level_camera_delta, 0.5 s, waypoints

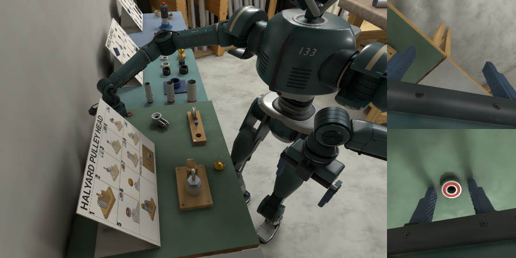R -345 730 785, 1 100 1, -78 0 63, 51. L 263 532 341, 0 100 1, 66 1 -76, 110. Base. Camera 746, -1 69 72, 100 2 0

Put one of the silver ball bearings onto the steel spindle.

R500501500500500500460 L500500500 B500500500
